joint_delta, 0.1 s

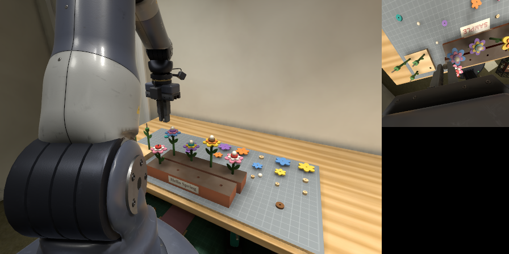R joints -27 31 88 0 61 27, 455 202 193, 0 0 -100, -1 -100 0, 13. Torso joints 542. Base. Camera -31 -192 421, 79 47 -39, 50 -86 -1

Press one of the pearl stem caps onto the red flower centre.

R494449583500471506493
